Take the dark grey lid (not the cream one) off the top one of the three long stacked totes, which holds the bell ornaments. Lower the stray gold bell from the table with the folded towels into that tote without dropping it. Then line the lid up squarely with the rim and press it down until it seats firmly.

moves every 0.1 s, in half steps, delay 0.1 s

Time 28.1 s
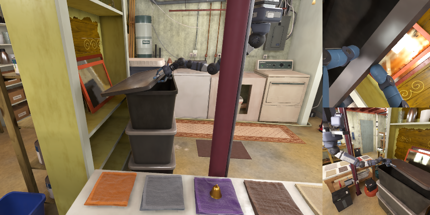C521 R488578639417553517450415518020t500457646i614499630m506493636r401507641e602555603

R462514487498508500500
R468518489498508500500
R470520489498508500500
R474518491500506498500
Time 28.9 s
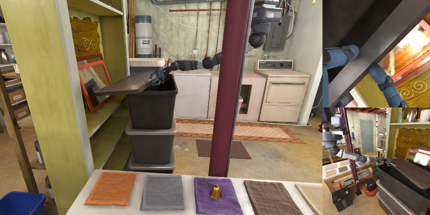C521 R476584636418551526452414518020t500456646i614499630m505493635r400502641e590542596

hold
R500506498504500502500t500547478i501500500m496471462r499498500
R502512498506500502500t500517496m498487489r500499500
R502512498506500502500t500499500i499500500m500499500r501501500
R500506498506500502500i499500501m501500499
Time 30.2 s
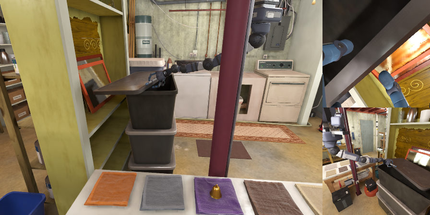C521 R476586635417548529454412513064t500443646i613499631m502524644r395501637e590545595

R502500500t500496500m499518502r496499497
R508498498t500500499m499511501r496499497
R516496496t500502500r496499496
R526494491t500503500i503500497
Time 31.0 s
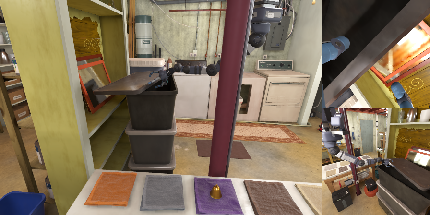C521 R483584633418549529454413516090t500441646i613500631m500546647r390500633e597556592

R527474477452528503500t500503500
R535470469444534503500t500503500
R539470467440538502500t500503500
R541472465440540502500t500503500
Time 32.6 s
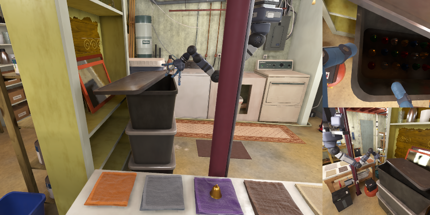C521 R518567602437576515556531577078t500453646i613500631m500547647r386500630e604566582

R520502483478522503500
R510500492490512500500
hold
hold
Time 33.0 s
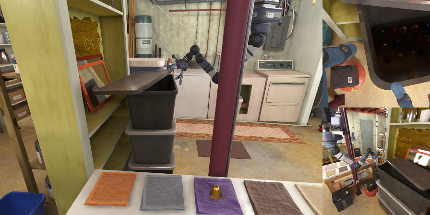C521 R523567598438578513568544558078t500453646i613500631m500547647r386500630e606568581

hold
hold
Rt500494502i499500501m500506501r503500502
Rt500482504i490500508m500518503r512500509
Rt500473502i480500512m500531501r521500513
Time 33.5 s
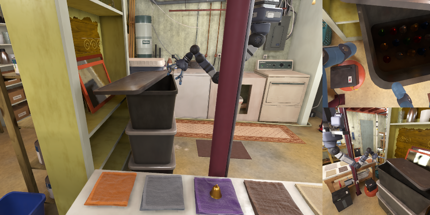C521 R523567598439578513568544558084t500450648i612500632m500549647r389500632e606568581

Rt500470499i476500514m500533499r522500512
Rt500478497m500523497r514500506
hold
hold
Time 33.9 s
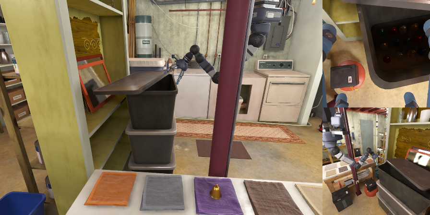C521 R523567598439578513568544558150t500417648i589500646m500584648r415500648e606568581

Rt500498499
Ri499500500
B502503505
B505507513
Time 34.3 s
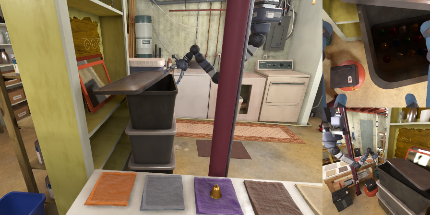C521 R523567598439578513568544558150t500414647i586500647m500585647r414500647e606568581

B508512523
B510517532
B513521540
B516525548
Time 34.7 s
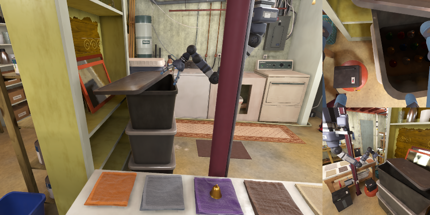C521 R514567588438578508563544563150t500414647i586500647m500585647r414500646e600568578

B518529556
B520533562
B521536567
B522539572
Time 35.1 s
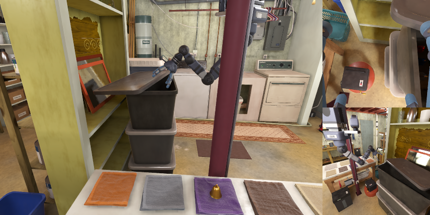C521 R497567564437578497551544574150t500414647i586500647m500585647r414500646e585568570

B523541576
B524542579
B525543580
B525543580
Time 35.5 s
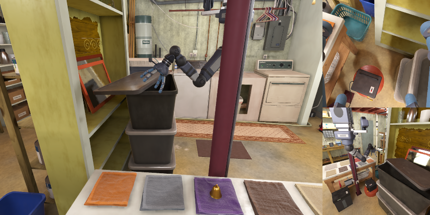C521 R482567527439578483533544584150t500414647i586500647m500585647r414500646e566568554

B524542579
B524541577
B523540574
B522538570
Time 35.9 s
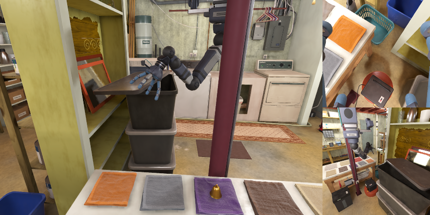C521 R476567488445578469512544589150t500414647i586500647m500585647r414500646e551568533

B520535565
B519531560
B517527553
B514523545
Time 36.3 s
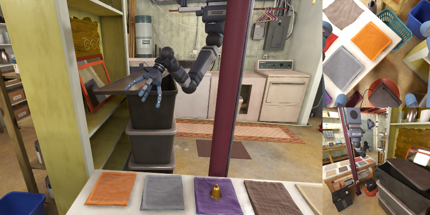C521 R479567455452578459494544590150t500414647i586500647m500585647r414500646e543568514

B512519536
B509515527
B506510518
B503504510
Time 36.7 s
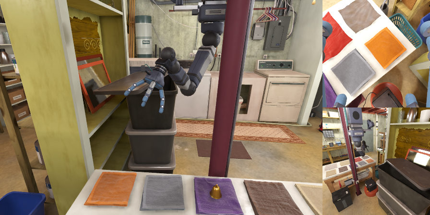C521 R482567438457578454485544589150t500414647i586500647m500585647r414500646e540568502

B502501505
B504500507
B508500515
B512501525
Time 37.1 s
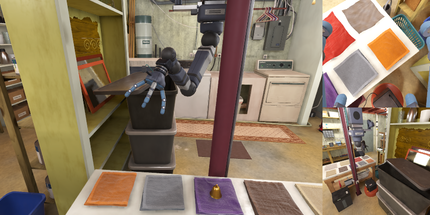C521 R483567435458578453483544588150t500414647i586500647m500585647r414500646e539568500

B516501533
B519502540
B523502546
B526503553
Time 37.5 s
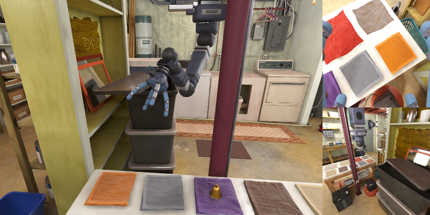C521 R488567426463578449473544586150t500414647i586500647m500585647r414500646e537568497

B529503559
B531503564
B533504569
B535504573
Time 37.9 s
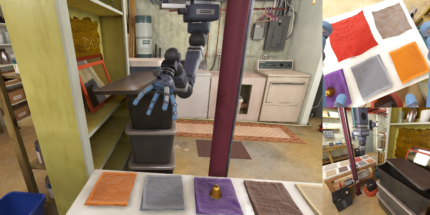C521 R498567412474578443458544579150t500414647i586500647m500585647r414500646e533568490

B537505576
B539505579
B539505581
B539505582
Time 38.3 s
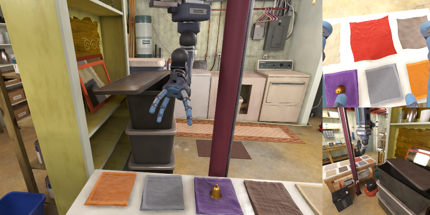C521 R514567396488578438440544567150t500414647i586500647m500585647r414500646e529568481

B539505581
B539505580
B538504579
B537504577
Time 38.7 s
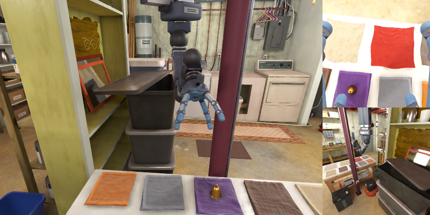C521 R534567384503578437426544550150t500414647i586500647m500585647r414500646e528568470

B536504574
B534504570
B532504566
B529503561
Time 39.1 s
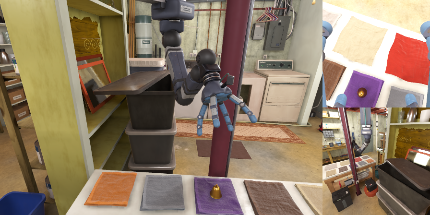C521 R555567378517578440416544533150t500414647i586500647m500585647r414500646e530568461

B526503555
B523502548
B520502541
B517501534
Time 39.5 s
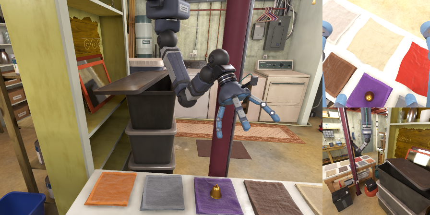C521 R570567377527578443412544519150t500414647i586500647m500585647r414500646e532568454

B513501526
B509501518
B505500510
hold
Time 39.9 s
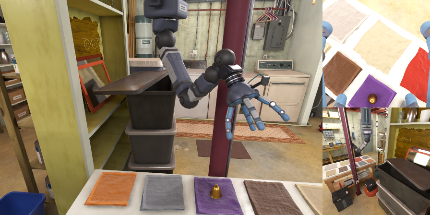C521 R577567377531578445411544512150t500414647i586500647m500585647r414500646e534568450

hold
hold
hold
R498518508504500504500t500503500i497500500m500498500r503500500
R494542518510498506500t500507500i494500500m500494500r507500500
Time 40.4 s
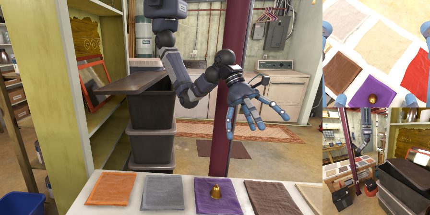C521 R577568377531578446411544512150t500414647i586500647m500585647r414500647e534568451

R491568530518498510500t500510500i491500500m500491500r509500500
R489590538522498513500t500510500i490500500m500490500r510500500
R487608544526496517500t500509500i489500500m500490500r510500500
R485618546528496517500t500507500i489500500m500489500r511500500
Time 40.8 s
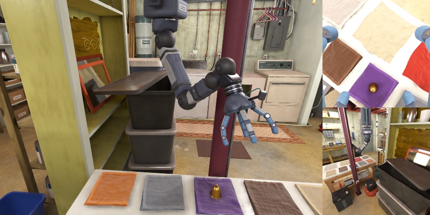C521 R575582383526586456408536516136t500424647i577500647m500576647r423500647e532571455

R485620546528498517500t500505500i489500500m500490500r511500500
R483618544526498515500t500505500i489500500m500490500r511500500
R483610540522498513500t500506500i489500500m500490500r511500500
R483606536520500513500t500507500i489500500m500489500r511500500
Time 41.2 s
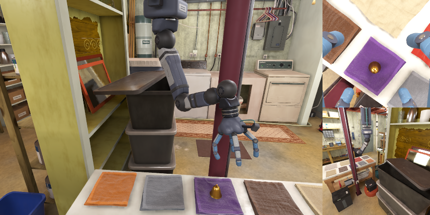C521 R571608394515596476404520520116t500432647i564500647m500564647r436500647e530576461

R483604534520500511500t500508500i489500500m500489500r512500500
R483602532518498512500t500508500i490500500m500489500r510500500
R483600530516498510500t500509500i495500500m500496500r505500500
R483592524514500508500t500509500i496500500m500495500r504500500
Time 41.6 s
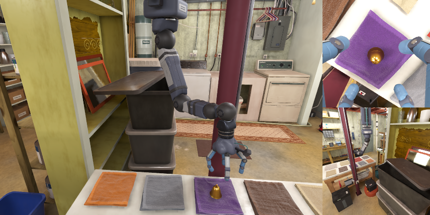C521 R567632402506599491402507521094t500441647i551500647m500552647r449500647e528578464

R487570520510502508500t500508500
R492546514506500506500t500504500
R496524506i498500500r502500500
R498506502500500500500t500506499i490500498m500490498r510500498
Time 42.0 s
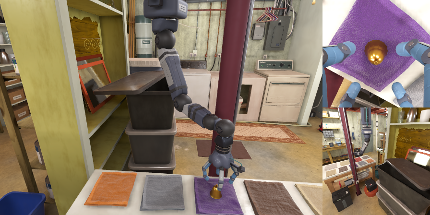C521 R564648407500600500402500521081t500451647i548500647m500548647r453500647e528577463

Rt500502500i499500500m500500499r500501500
Rm500501500r498500500
R500502500
R500514500
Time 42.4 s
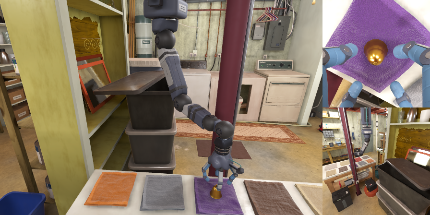C521 R564649407500600500402500521075t500453647i544500647m500545646r455500646e528577463

R500526500m500501500r499500500
R500532500i501500500
R500536500
R498538502
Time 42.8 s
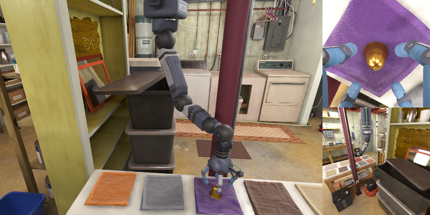C521 R564654407500600500402500521077t500453647i546500647m500547647r453500647e529577463

R500536502
R500532500
R500526500
R498516500
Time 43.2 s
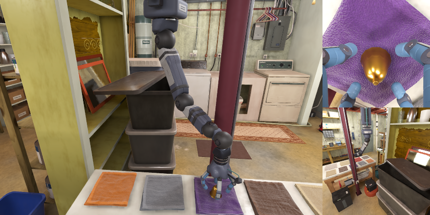C521 R564661408500600500402500521078t500453647i547500647m500547647r453500647e530575460

R500506500
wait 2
Rt500502500i498500500m500498500r502500500
Rt500505500i495500500m500495500r505500500
Rt500505500
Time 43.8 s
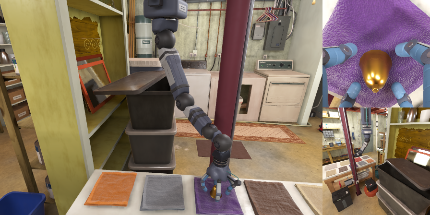C521 R564664408500600500402500521077t500453647i547500647m500547647r453500647e531575460

Rt500506500i495500500m500495500r505500500
Rt500506500i494500500m500495500r505500500
Rt500506500i494500500m500495500r505500500
Rt500506500i494500500m500495500r505500500
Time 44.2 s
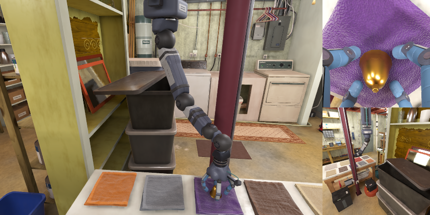C521 R564664408500600500402500521065t500460647i541500647m500541647r459500647e531575460

Rt500506500i494500500m500495500r505500500
Rt500506500i494500500m500495500r505500500
Rt500506500i494500500m500495500r505500500
Rt500506500i494500500m500495500r505500500
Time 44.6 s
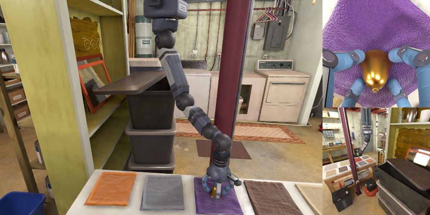C521 R564664408500600500402500521052t500468647i534500647m500535647r465500647e531575460

Rt500506500i494500500m500495500r505500500
Rt500506500i494500500m500495500r505500500
Rt500506500i494500500m500495500r505500500
Rt500500499i494500500m500499500r502500500
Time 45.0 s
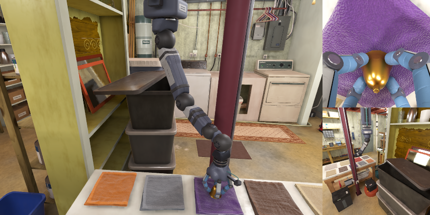C521 R564664408500600500402500521040t500474647i527500647m500530647r470500647e531575460

Rt500505498i494500498m500493498r506500498
Rt500511495i485500493m500484494r515500494
Rt500517492i478500488m500476489r523500489
Rt500517492i477500488m500475489r524500489
hold
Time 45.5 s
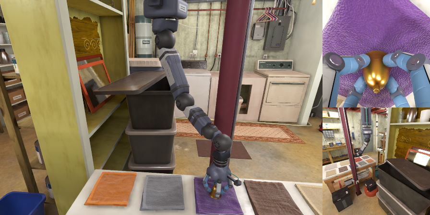C521 R564664408500600500402500521035t500477646i524500646m500528647r472500646e531575460

R500500500m500476489
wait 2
R500478500
R500454500
R500432500
R502416498498500500500
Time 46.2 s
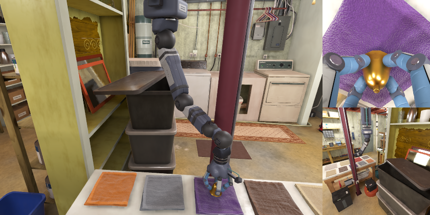C521 R564659408500600500402500521035t500477646i524500646m500528647r472500646e529576462

R506410494496500498500
R508408488494500496500
R511398478490500494500
R519386471486500490500
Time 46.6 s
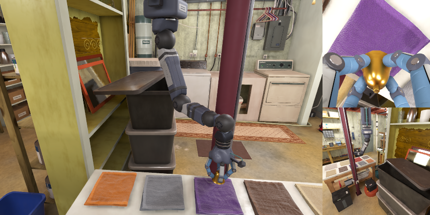C521 R565639406502600496402503521035t500477646i524500646m500528647r472500646e527578465

R525378463482500486500
R529376457478500485500
R531374453474500485500
R531374453472500483500
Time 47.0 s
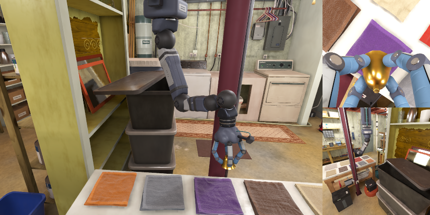C521 R570613398512598482403515520035t500477646i524500646m500528647r472500646e529576462

R531376453469500481500
R531380453469500481500
R529388457471500481500
R525400461474500483500
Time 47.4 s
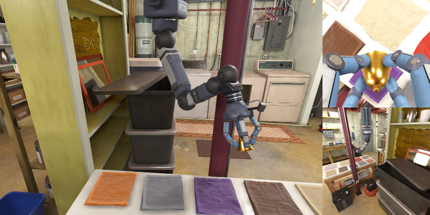C521 R577585387525589461407532515035t500477646i524500646m500528647r472500646e533572456

R519426471480500487500
R512452482486500490500
R506476490
hold
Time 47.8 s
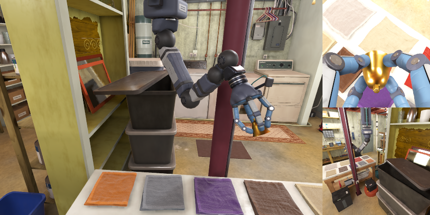C521 R582568380533578448411544509035t500477646i524500646m500528647r472500646e536568452

hold
hold
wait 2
B499500496
B498499490
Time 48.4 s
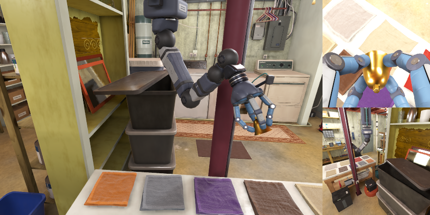C521 R582567380534578447411544508035t500477646i524500646m500528647r472500646e536568451

B496498483
B495497475
B493496468
B492496461
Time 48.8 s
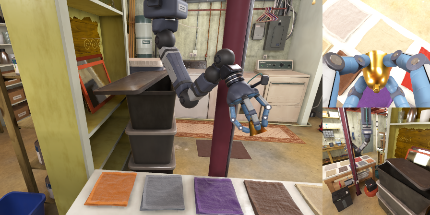C521 R574567377530578445411544514035t500477646i524500646m500528647r472500646e532568452

B491495455
B489495449
B488494444
B487494439
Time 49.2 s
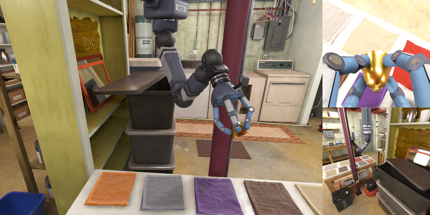C521 R559567374524578442414544525035t500477646i524500646m500528647r472500646e527568453

B486493434
B485493430
B484492426
Rt500515493m500476488r523500489 B484492423
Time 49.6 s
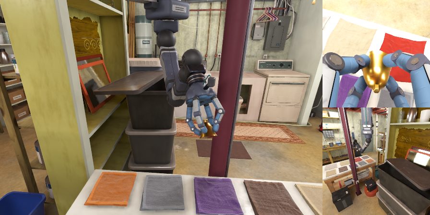C521 R533567373512578438420544541035t500477646i524500646m500528647r472500646e518568456

B483492421
B483492419
B482492418
B482492417
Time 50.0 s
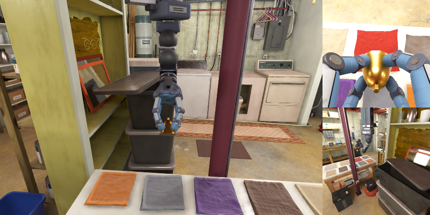C521 R503567378497578437433544559035t500477646i524500646m500528646r472500646e508568463

B482492417
B483492418
B483492420
B483492422
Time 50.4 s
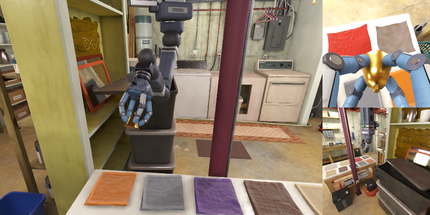C521 R473567392481578440450544574035t500477646i524500646m500528646r472500646e500568472

B484492424
B485493428
R500500500500500502500 B485493432
B486494436
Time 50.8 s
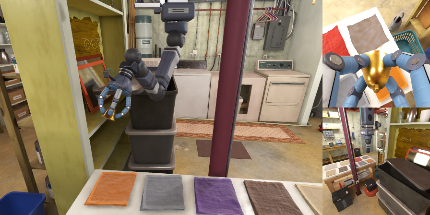C521 R450567410467578446468544584035t500477646i524500646m500528646r472500646e494568483

B488494440
B489494446
B490495452
B491496458
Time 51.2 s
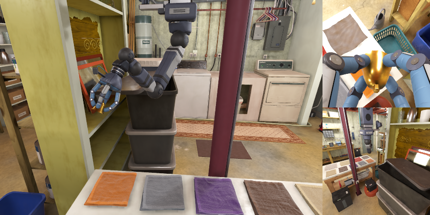C521 R435567428458578453484544588035t500477646i524500646m500528646r472500646e492568491

B492496465
B494497472
B496498478
B497498485
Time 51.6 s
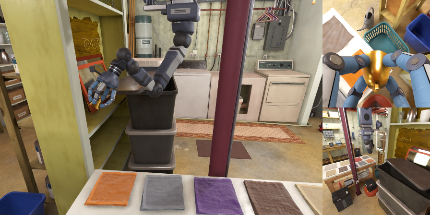C521 R428567440453578458494544589035t500477646i524500646m500528646r472500646e491568497

B498499493
B500499497
B501499493
B501497486
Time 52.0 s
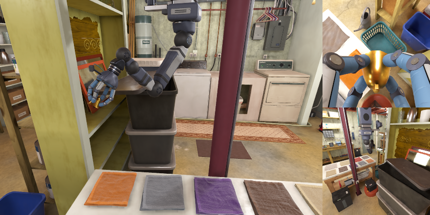C521 R426567444451578460497544590035t500477646i524500646m500528646r472500646e491568498

B502495478
B502493471
B503492464
B503491458
